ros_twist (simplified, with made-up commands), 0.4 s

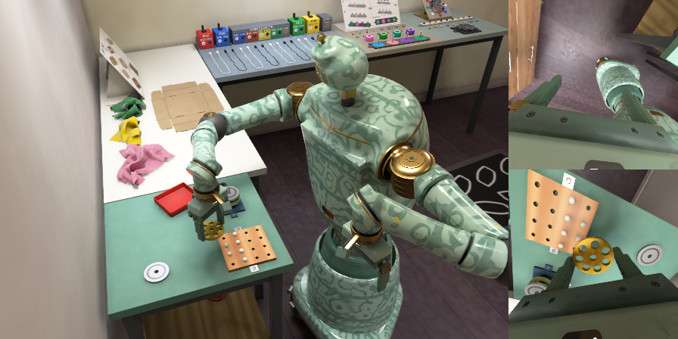R 555 -33 104, 1 -1 -100, 92 40 1, 71. L 313 320 136, -9 0 -100, 0 -100 0, 110. Base. Camera 843 780 924, -38 -71 -59, -87 50 -4

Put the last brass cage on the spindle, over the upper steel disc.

right_twist: {linear: {x: -0.077, y: -0.093, z: 0.034}, angular: {x: 0.01, y: 0.00, z: -0.70}}
right_gripper: {position: 0.061}
left_twist: {linear: {x: 0.000, y: 0.000, z: 0.000}, angular: {x: 0.00, y: 0.00, z: 0.00}}
left_gripper: {position: 0.110}
cmd_vel: {linear: {x: 0.000, y: 0.000}, angular: {z: 0.000}}
